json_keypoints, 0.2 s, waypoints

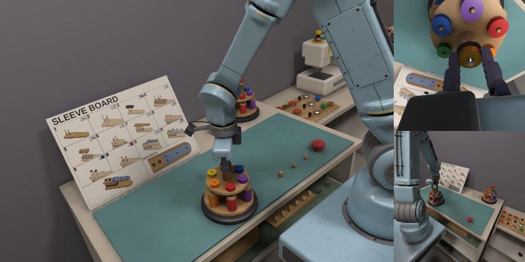R 384 183 153, 0 0 -100, -70 72 0, 27. Camera -135 595 645, 72 -47 -51, -60 -79 -12
{"arm": {"points": [383.6, 182.4, 272.7, 400.1, 165.8, 152.7, 367.5, 199.5, 152.7]}}

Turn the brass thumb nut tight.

{"arm": {"points": [383.9, 181.6, 272.8, 390.9, 174.4, 152.8, 377.3, 189.2, 152.8]}}
